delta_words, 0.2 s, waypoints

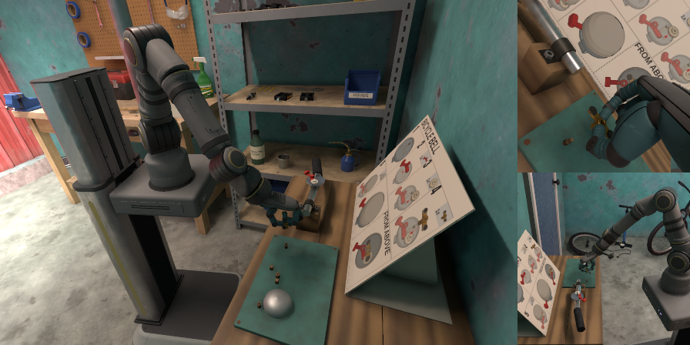R 40 436 479, 8 100 -1, 99 -8 -11, 2, tips 14 28 90, 16 46 92, 6 38 53. Base. Camera 506, -3 50 86, 100 7 0

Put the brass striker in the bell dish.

R right 41 up 54 away 71 tipaway 0 close 1t501505498i501494497m500500500 B501500500
